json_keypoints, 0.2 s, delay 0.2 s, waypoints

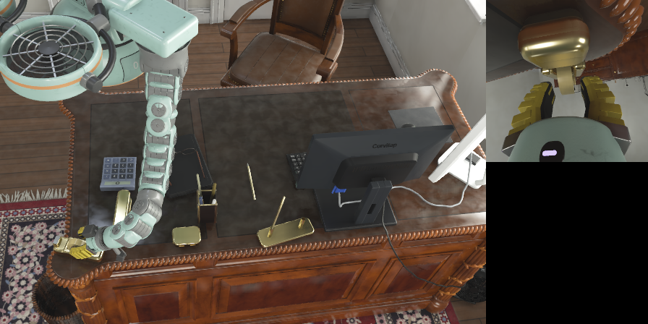R 255 -418 63, -73 -36 -58, 44 -90 0, 41. Camera 1015 -814 1503, -31 53 -79, 80 59 8
{"arm": {"points": [343.1, -374.9, 132.2, 241.7, -390.9, 62.9, 268.8, -445.8, 63.0]}}

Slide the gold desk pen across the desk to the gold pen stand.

{"arm": {"points": [366.2, -365.1, 168.1, 265.7, -382.7, 98.1, 292.2, -436.0, 98.8]}}
